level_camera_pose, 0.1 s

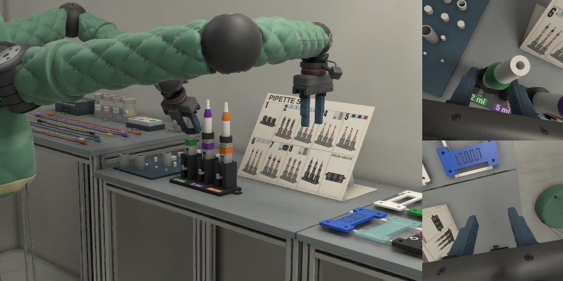R 260 319 1776, 0 100 0, -71 0 -70, 46. L -64 416 2184, 32 82 47, 83 -1 -56, 45. Camera 591, 0 20 98, 100 0 0
R565580694500600500429500430046 L484604796532582547583499444045

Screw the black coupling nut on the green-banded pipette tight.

L484604796522582553592500462032
